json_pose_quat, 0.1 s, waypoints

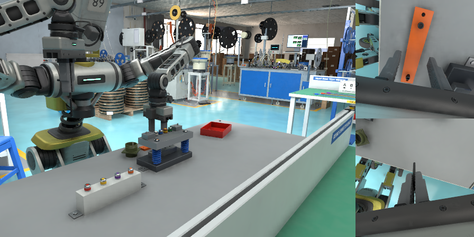R 374 -229 1052, 0 0 -100, 52 -85 0, 5. L 342 123 834, 0 0 -100, 100 -1 0, 50. Base. Camera 1033 -564 1143, -63 74 -24, 75 66 2
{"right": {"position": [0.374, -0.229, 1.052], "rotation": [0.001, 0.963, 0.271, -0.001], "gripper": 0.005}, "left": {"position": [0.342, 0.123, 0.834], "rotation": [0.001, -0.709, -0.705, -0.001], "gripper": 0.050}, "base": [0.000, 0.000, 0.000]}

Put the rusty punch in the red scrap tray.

{"right": {"position": [0.374, -0.229, 1.051], "gripper": 0.000}, "left": {"position": [0.372, 0.101, 0.911], "rotation": [-0.003, -0.706, -0.708, 0.001], "gripper": 0.032}}
